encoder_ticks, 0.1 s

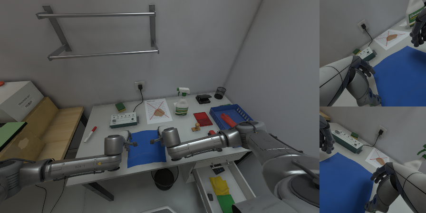R joints 42 43 -84 118 7 -78 101, 534 -105 803, 2 7 -100, 100 -7 2, 63, tips 12 11 134, 25 90 135, 7 91 135, -11 91 131. L joints 44 44 -85 116 8 -73 97, 544 96 803, 1 -7 -100, -100 2 -2, 63, tips 12 -11 134, 25 -90 136, 7 -90 136, -11 -91 131. Torso joints 772. Base. Head -11 43. Camera 136 -16 1476, 72 -15 -68, -20 -98 0
2529,2541,1094,3387,2123,1160,3198,63,12,11,134,25,90,135,7,91,135,-11,91,131,2547,2545,1086,3369,2135,1221,3153,63,12,-11,134,25,-90,136,7,-90,136,-11,-91,131,772,0,0,2048,1918,2536

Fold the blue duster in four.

2555,2548,1062,3380,2108,1196,3139,63,12,11,134,25,91,135,7,91,135,-11,91,131,2575,2549,1054,3360,2119,1254,3095,63,12,-11,134,25,-90,136,7,-90,136,-11,-91,131,771,0,0,2048,1917,2536
